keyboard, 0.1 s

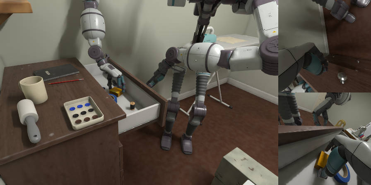R -125 520 898, 8 99 -10, 85 -12 -52, 57, tips 22 5 153, 22 110 155, 8 54 93. L 75 488 873, -68 60 -42, 3 -55 -83, 0, tips 21 -49 153, 30 -64 154, 6 -63 154. Camera 557, 2 52 86, 100 -4 0

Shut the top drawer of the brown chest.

R> a1 r15 s1
